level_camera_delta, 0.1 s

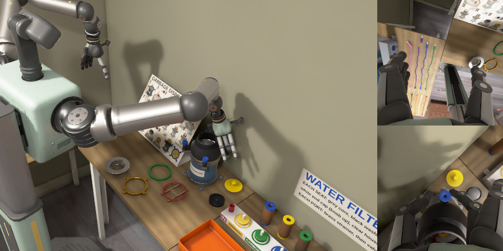R 250 1002 1207, 40 92 1, 1 1 -100, 33, tips 0 -24 145, 23 102 130, 0 27 148, -23 101 130. L -378 852 1516, 0 100 0, 76 0 -65, 126, tips 0 76 145, 23 -74 147, 0 -74 147, -23 -74 147. Base. Camera 1201, 4 60 80, 100 -7 0

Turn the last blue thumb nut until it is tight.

R497500502500500500485t500500500i500501498m500492498r500501499 L500500501500500500500 B500500500
